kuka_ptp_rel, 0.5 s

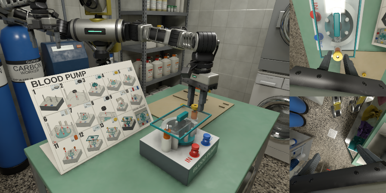R joints 122 52 -90 128 -59 98 -102, 295 -171 314, 0 0 -100, 0 100 0, 110. L joints 84 52 -74 44 79 -95 121, 531 503 166, 0 0 -100, -77 -64 0, 36. Torso joints 476. Base. Camera 1110 396 440, -91 -11 -40, -12 99 1

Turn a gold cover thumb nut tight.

L: PTP_REL {A1 -1.12, A2 0.36, A3 2.35, A4 0.91, A5 -1.28, A6 -0.31, A7 12.52}
L: GRIP(0.0)
